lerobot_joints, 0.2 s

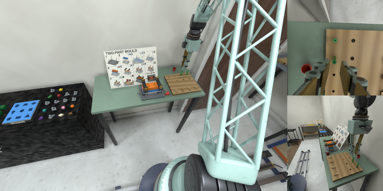R joints 22 44 92 0 45 74, 813 -314 127, 0 0 -100, -99 10 0, 26. Torso joints 161. Camera 55 195 726, 63 -13 -76, -20 -98 0
{"j1.pos": 21.9, "j2.pos": 43.6, "j3.pos": 91.8, "j4.pos": 0.1, "j5.pos": 44.5, "j6.pos": 74.0, "grip.pos": 15, "t1.pos": 160.8}

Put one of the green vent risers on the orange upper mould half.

{"j1.pos": 21.9, "j2.pos": 44.6, "j3.pos": 91.8, "j4.pos": 0.1, "j5.pos": 43.5, "j6.pos": 74.0, "grip.pos": 15, "t1.pos": 160.7}
